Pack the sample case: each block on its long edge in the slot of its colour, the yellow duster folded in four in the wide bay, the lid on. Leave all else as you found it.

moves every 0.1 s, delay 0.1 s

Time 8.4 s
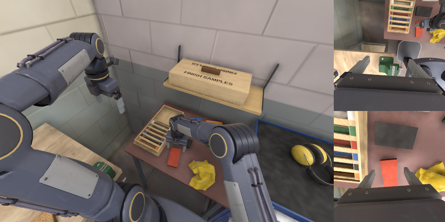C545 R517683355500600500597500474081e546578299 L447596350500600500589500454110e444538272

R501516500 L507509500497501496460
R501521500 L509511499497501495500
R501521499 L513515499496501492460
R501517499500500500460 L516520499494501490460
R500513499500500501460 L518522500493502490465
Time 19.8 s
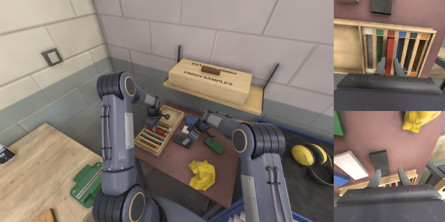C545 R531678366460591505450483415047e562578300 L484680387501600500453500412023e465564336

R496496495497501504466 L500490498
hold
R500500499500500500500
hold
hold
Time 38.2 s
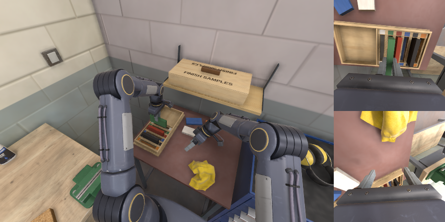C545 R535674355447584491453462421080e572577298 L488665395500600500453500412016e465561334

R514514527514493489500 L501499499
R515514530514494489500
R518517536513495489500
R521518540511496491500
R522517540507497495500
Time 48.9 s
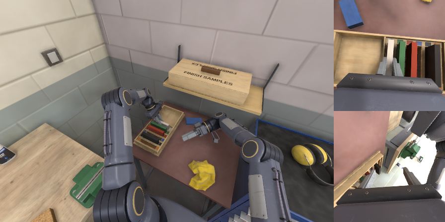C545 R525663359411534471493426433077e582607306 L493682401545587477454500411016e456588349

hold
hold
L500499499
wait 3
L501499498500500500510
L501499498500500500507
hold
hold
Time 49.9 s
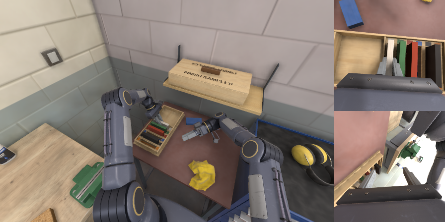C545 R525663359411534471493426433077e582607306 L493682402545586477454500411016e456589350

L500499499
hold
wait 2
L501497498
L501491498
L501481499500500501540
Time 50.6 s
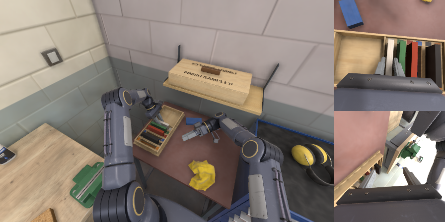C545 R525663359411534471493426433077e582607306 L493682401545586477454500411023e456589349

L500466499500500501540
L504460493500499500540
L514467479500496500540
L525480466500492500540
R501500498 L531494458500490500540
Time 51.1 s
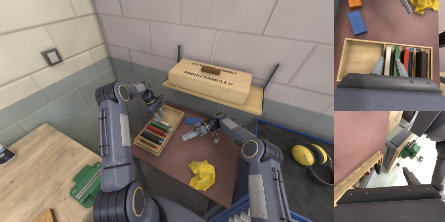C545 R525663359411534471493426433077e582607306 L494669400544587478455500411034e455577344

L535505459500489500500
L540513468500488500500
R500499499 L545518482500486500500
L544520505500486500500
L541522524500487500500
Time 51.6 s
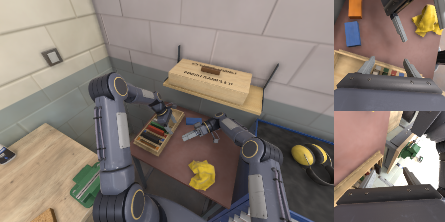C545 R525664359411534471493426433077e582607307 L516671382548587488476500403081e460567338

L536522536500489500500
L533522539500490500500e533534520
L531521542501492499500e534538519
L529520542501495499500e532543517
L525516541501498500500e528547515
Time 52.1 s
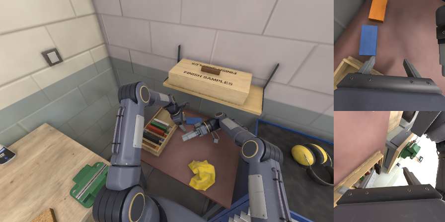C545 R525664359411534471493426433077e582607306 L534683400550587498496499400081e476582348

L519511535
L513505524
L508502514
hold
L501499501
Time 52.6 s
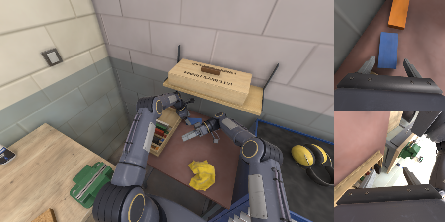C545 R525664359411534471493426433077e581607306 L543689417550587499498500400081e486601353

hold
hold
hold
R500498497502500499462 L500504498
R500497496503499498500 L499510499500499500460
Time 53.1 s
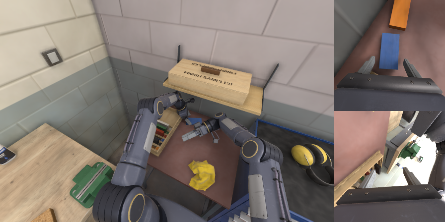C545 R525664359411534471493426433077e581607306 L544689417550587499498500400081e486602353

R500497495504499498500 L499513499500499500460
R500497494505499498500 L500511499500500500460
R499495493507498497500 L501507498
R499494492509497496500 L500501498500500500460
R499494490510497495500 L500499498500500500460
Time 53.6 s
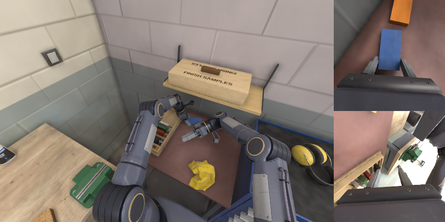C545 R525662357413540472492432427049e582600305 L543694417550587499498500400063e487606354

R499494490511497495500 L500499498500500500490
R499493490511497495500 L500499499501500500490
R500494491511497495500 L500498499500500500490
R500494491511496495500 L500492499500500500500
R499493491511496495500 L499485497
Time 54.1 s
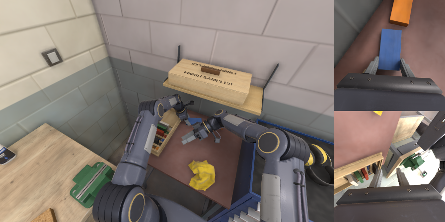C545 R524660353418552477491448415039e583587301 L543694417550587499498500400057e487606354

R499493490511497495500 L494478486
R499493490511497495500 L487475473
R499493491511497495500 L480477460497500500500
R499493492511497495500 L476482452494499500500
R500494492511497495500 L476485451488499499500
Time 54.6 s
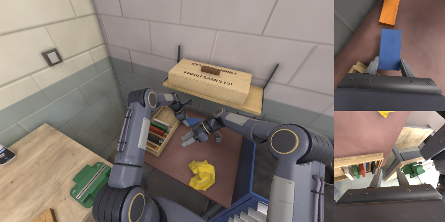C545 R523656348425564485493470405039e583575295 L537684405550587497499498400057e480589351

R500494491511496495500 L477485453483499499500
R499493491511496495500 L480486458480498499500
R499493492511497495500 L483487462480498500500e492493496
R500493492511497495500 L484487464480498499500e494496497
R500493492511497495500 L485486464480498499500e491498499
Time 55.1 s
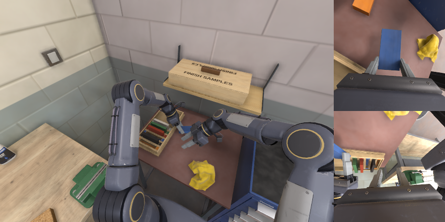C545 R523653345432573495498490401039e583565288 L527677383552581473502467405057e470577346

R499493492511497495500 L484486465480498499500e489499500
R499492491511497495500 L484486466480498499500
R499492491511497495500 L485487466480498499500
R499492492511497495500 L485486466480498499500
R499493492511496495500 L485485466480498499500
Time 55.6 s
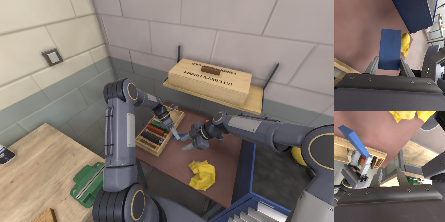C545 R523649341439579507503511401039e582557279 L519670365556565449504436423057e464576345

R500493491511496495500 L484485465480498499500
R500493492510497495500 L484485465481499499500
R500493492509498496500 L485485466481499499500
R500494494507498497500 L485485468482498499500
R500495495506498498500 L486486471483498499500
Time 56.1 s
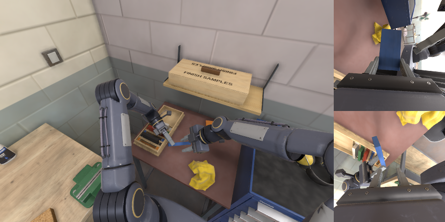C545 R522646337444581518510529405039e582550272 L511662347559542431505413451057e457575344

R499496496505499498500 L490490479488499500500
R500497496503499498500 L494494486492500500500
R501498497502499499500 L498497493
hold
L500499499
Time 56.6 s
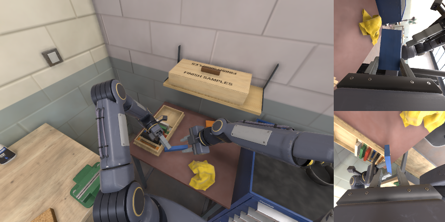C545 R522645336446581522513534407039e582548268 L507659339561530426505406466057e454576343

R500499499
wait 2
R497505500
R492511502
R487518504500501500500
R485522506500501500460
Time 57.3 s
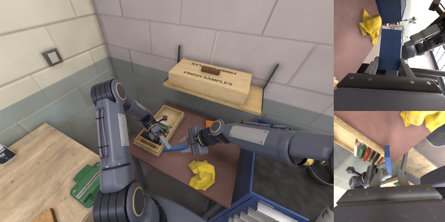C545 R521647337446581522513534407039e581549271 L507659339561530426505406466057e454576343

R487519505
R491514503 L501499498
R496506500
L501499498500500500521
R500500498
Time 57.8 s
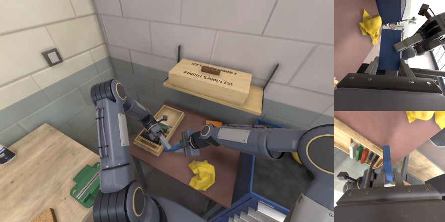C545 R515656340446581523512534407016e578554278 L507659339561530426505406466057e454575343

hold
hold
hold
hold
L499499499
L496498503
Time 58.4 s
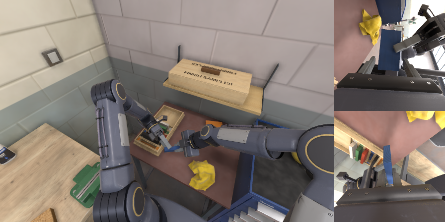C545 R515656340446581523513534407015e578554278 L507659339561530426505406466078e454575343

L491495509
L482492517502500501500
R500499500 L474489521505499503500
R497499504499502500500 L471490513510499506500
R492500509497504501500 L471493502514499508500
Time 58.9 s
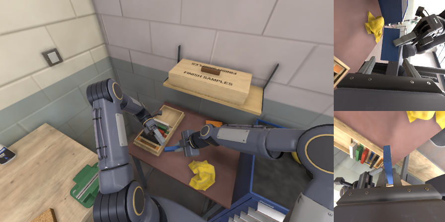C545 R515656340446581523512534407015e577554278 L500656346561533428507407463078e452574341

R484501518495508501500 L472495495516499510500
R478502527494512501500 L474496494517499510500
R473502533493515501500 L475496494517499510500
R470503537491517502500 L474496494516499510500
R469503537491517502500 L476496495515499509500
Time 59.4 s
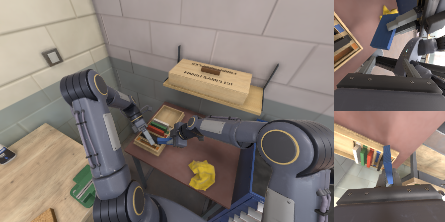C545 R505657351449583523496525403015e564558285 L485653345554562443523424439078e448558327

R469503538491517502500 L478496496514499508500
R470502537492517502500 L485496496510500506500
R471503537492517502500 L491497497506500504500
R473506535492516502500 L496499498
R476509530493513502500
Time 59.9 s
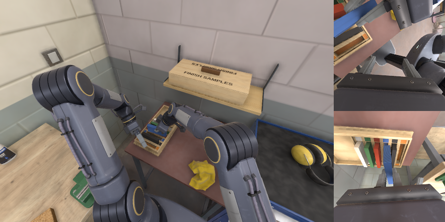C545 R489659372454586523465507406015e541572293 L475652343545579458533442426078e447549314

R485511517496508501500
R494512506499504501500
R500507501
hold
R501499499
